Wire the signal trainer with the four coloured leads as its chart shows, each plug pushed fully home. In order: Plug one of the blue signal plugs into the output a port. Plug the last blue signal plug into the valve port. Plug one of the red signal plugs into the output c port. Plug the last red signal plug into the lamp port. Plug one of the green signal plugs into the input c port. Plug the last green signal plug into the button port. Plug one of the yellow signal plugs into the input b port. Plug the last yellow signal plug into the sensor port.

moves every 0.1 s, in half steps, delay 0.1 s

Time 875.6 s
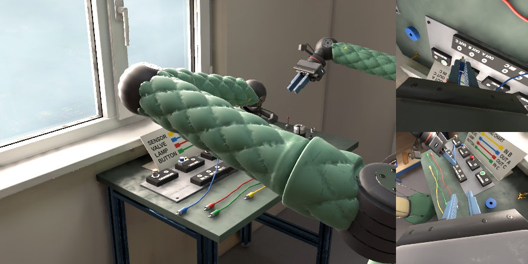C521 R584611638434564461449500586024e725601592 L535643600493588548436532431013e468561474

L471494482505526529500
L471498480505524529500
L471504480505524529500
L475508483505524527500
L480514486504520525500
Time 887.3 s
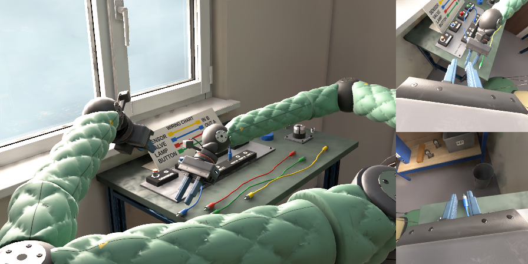C521 R484658515452564440422500563024e626602596 L463611506533564569590500456024e450585342

R502532502
R504526501
R502514498
R502506498
R502500500
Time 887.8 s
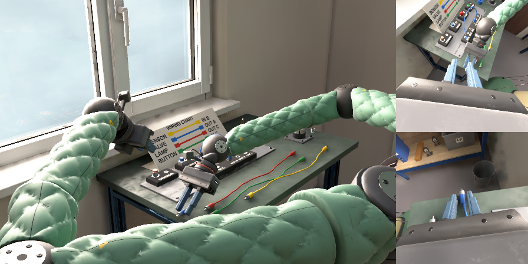C521 R483665515452564440422500563024e625608595 L463611506533564569590500456024e450585342

hold
R502496500500500500476
hold
hold
hold
hold
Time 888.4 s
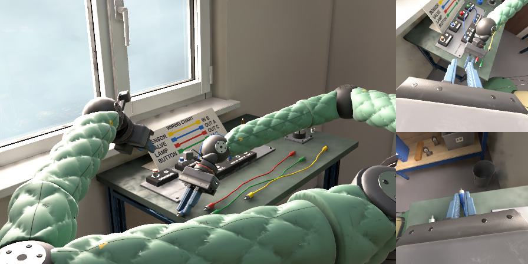C521 R483666515452564440422500563012e625608595 L463611506533564569590500456024e450585342

hold
hold
hold
R502490500
R504482503502500502500
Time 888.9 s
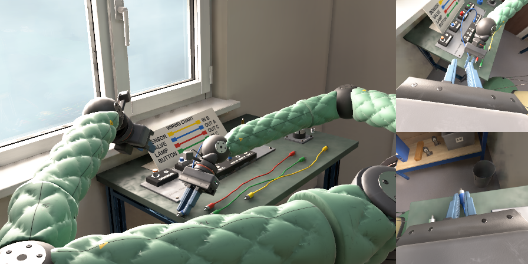C521 R483666515452564440422500563012e625608595 L463611506533564569590500456024e450585342

R504474509508496503500
R503470515511490504500
R504466525517484505500
R506470534521482506500
R507470542525478507500
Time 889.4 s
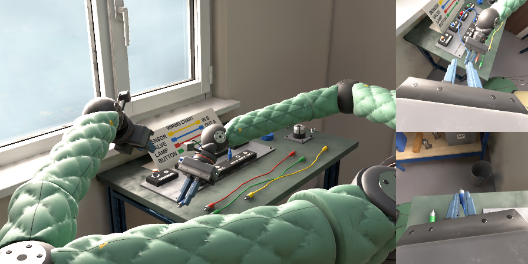C521 R484659519455569443417491555012e626603596 L463611506533564569590500456024e450585342

R506470544529476507500
R507470542529476507500
R506470544529476509500
R506472544529476509500e491468496
R507474542529476507500 Le497496508
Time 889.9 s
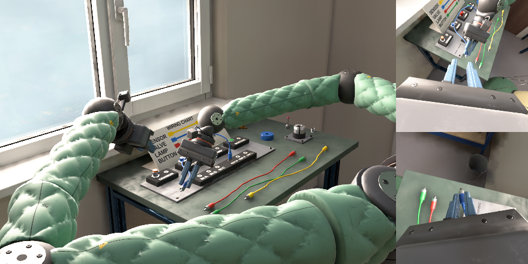C521 R485652531461579453409473531012e627595596 L463611506533564569590500456024e450585342

R507470542529476507500
R506472544529476507500
R508478546527476507500
R506480546527476509500
R505484548529474509500
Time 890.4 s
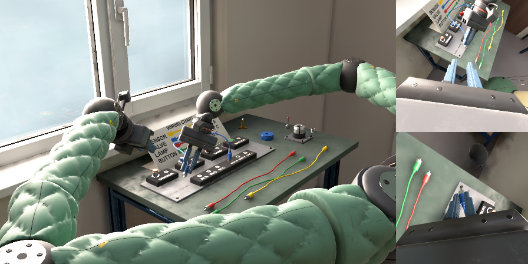C521 R486646544464587466408462501012e627585596 L463611506534564569590500456024e450585342

R507490548529476507500
R507492550529476509500
R507492550529476509500
R509494550529476507500
R507494550529476507500
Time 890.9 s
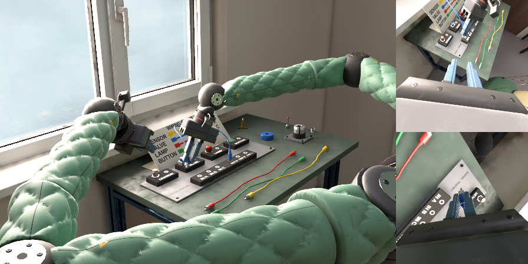C521 R487644557462591482414458470012e630581596 L463611506533564569590500456024e450585342

R507494550529476509500
R507494550529476509500
R507494550529476509500
R507494550529476509500e508494501
R507494552529476509500e510494502
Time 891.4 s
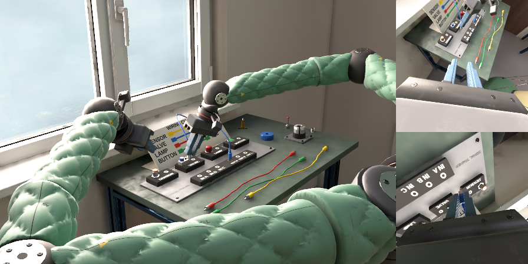C521 R488643571458590497428464441013e635578597 L463611506533564569590500456024e450585342

R507494548529476507500
R507494550529476507500
R507492552529476509500
R509494552529476509500
R507496548529476509500
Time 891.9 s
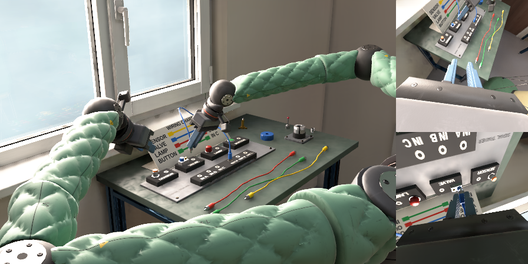C521 R490643585450586510447478418013e641576599 L463611506534564569590500456024e450585342

R508500546529476509500
R508506544527476509500
R505514538523480508500
R503520527517486505500
R503522517511490504500
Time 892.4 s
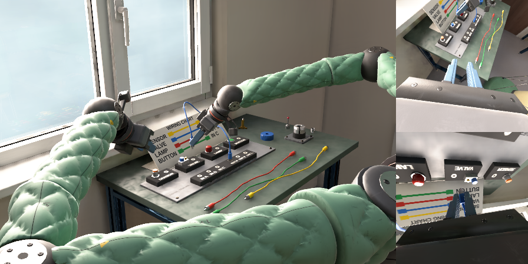C521 R491645596441578518466496406013e647578600 L463611506533564569590500456024e450585342

R504520509508494503500
R504512503
R502504500
hold
hold
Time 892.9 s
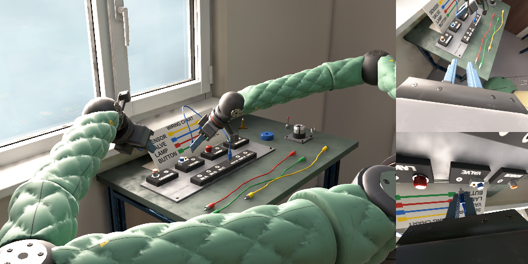C521 R491650598439577519470500405013e648581601 L463611506533564569590500456024e450585342

hold
R504506499
R504518499e484512499
R504522499
R502518498
R504518499
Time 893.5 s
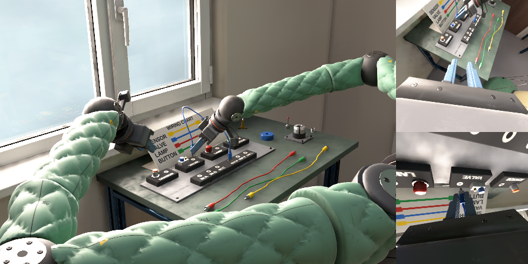C521 R491653598439577519470500405013e648581601 L463611506534564569590500456024e450585342

R504512501
R504510501
R502510500
R502512500
R502514500 L502496500
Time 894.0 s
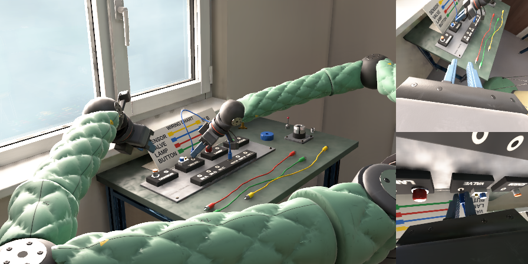C521 R491657598438576519470500405013e648584601 L463611506533564569590500456024e450585342

R502518500
R502520500
R502516500
hold
hold
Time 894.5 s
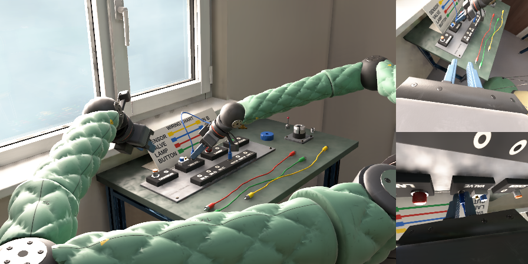C521 R491658598438576520470500405013e648585601 L463611506533564569590500456024e450584342

hold
R502506498
R502500498
R502496498
R502494498
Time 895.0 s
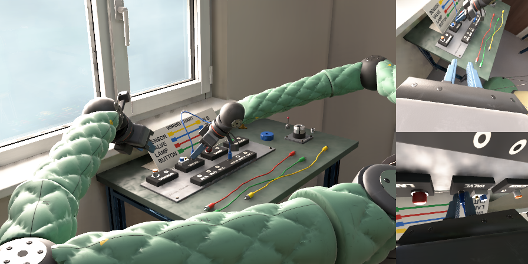C521 R491658598438576519470500405013e647585601 L463611506534564569590500456024e450585342

hold
hold
hold
R502494498500500500514
R502496498500500500511
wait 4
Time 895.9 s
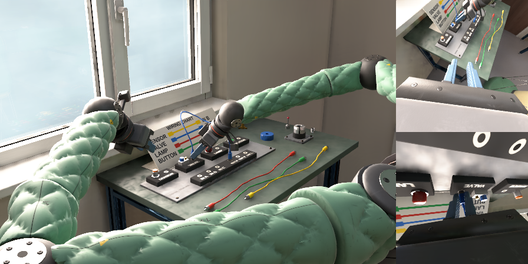C521 R491658598439577520470500405018e647584601 L463611506533564569590500456024e450585342

R504498501
hold
hold
hold
hold
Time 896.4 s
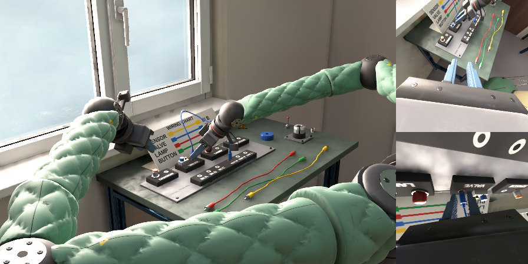C521 R491658598439577519470500405024e647585601 L463611506533564569590500456024e450585342

hold
R506490499
R509482498 L504498501
R515468495 L513498508
R518452493 L523500516
